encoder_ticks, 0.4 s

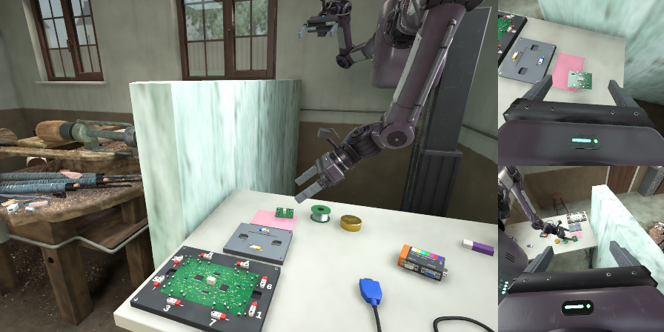R joints 69 60 -24 136 -66 27 -79, 352 -35 540, 15 86 -49, 99 -16 2, 110. L joints 4 95 -87 120 45 -25 -101, 315 426 84, 73 11 -67, 15 -99 0, 110. Torso joints 804. Camera 230 1106 375, 31 -90 -32, -94 -33 0
2828,2727,1771,3599,1301,2354,1150,110,2094,3131,1057,3414,2566,1765,895,110,804

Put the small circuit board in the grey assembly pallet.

2828,2727,1771,3599,1301,2354,1149,110,2099,3092,1065,3380,2559,1750,881,70,804
